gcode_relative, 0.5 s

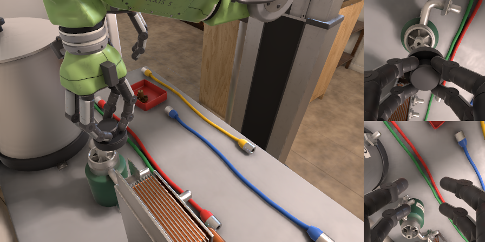R 486 -103 1013, 0 0 -100, -81 59 0, 37, tips 18 -26 147, 18 27 147, -18 27 147, -18 -26 146. L 627 48 969, -2 1 -100, -99 -14 2, 13, tips 19 15 145, 18 -14 145, -18 -15 146, -18 16 146. Base. Camera 776 389 1275, -53 -55 -65, -72 69 1

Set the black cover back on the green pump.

T1 G91 G1 X-0.3 Y-0.2 Z0.2 A0.2 B0.0 C0.0 S37.3
T2 G91 G1 X9.4 Y-21.7 Z-31.6 A0.1 B-0.2 C0.3 S0.1
T2 M100 (thumb) -0.1 2.1 1.0
T2 M100 (index) 1.0 -1.7 0.2
T2 M100 (middle) 1.0 -2.4 0.7
T2 M100 (ring) 1.0 1.5 0.8
